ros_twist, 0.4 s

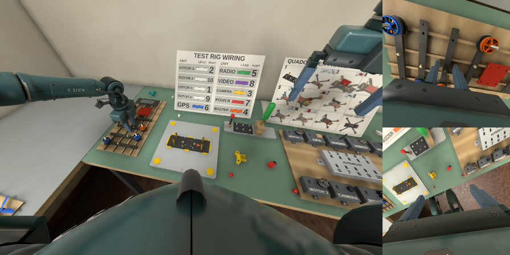R 330 -285 315, 0 -1 -100, -43 -90 1, 110. L 522 286 27, 1 0 -100, 98 -21 1, 31. Base. Head 0 48. Camera 108 0 477, 67 0 -74, 0 -100 0

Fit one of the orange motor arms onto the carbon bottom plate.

right_twist: {linear: {x: 0.000, y: 0.000, z: 0.000}, angular: {x: 0.00, y: 0.00, z: 0.00}}
right_gripper: {position: 0.110}
left_twist: {linear: {x: 0.000, y: 0.000, z: -0.001}, angular: {x: 0.00, y: 0.00, z: 0.00}}
left_gripper: {position: 0.002}
cmd_vel: {linear: {x: 0.000, y: 0.000}, angular: {z: 0.000}}
head: {pan: 0.00, tilt: 0.00}
